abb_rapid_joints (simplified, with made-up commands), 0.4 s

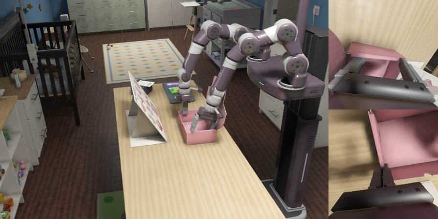R joints -9 68 -4 89 1 27 9, 511 -112 71, 0 1 -100, 2 100 1, 9. L joints -15 23 76 60 -81 10 12, 477 112 69, 38 7 -92, 92 11 38, 94. Torso joints 846. Base. Camera 875 1510 961, -13 -88 -47, -98 17 -4
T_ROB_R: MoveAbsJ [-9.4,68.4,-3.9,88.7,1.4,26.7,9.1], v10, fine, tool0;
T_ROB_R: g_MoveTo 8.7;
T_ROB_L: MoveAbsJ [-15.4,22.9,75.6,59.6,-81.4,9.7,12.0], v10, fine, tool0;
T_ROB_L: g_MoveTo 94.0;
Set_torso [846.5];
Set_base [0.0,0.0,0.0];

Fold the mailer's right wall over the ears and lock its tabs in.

T_ROB_R: MoveAbsJ [-9.1,69.0,-3.6,88.5,0.1,26.3,9.1], v10, fine, tool0;
T_ROB_R: g_MoveTo 0.0;
T_ROB_L: MoveAbsJ [-15.1,35.4,42.9,83.2,-63.4,8.3,1.7], v400, fine, tool0;
T_ROB_L: g_MoveTo 89.0;
Set_torso [845.5];
Set_base [-0.1,-0.1,0.0];
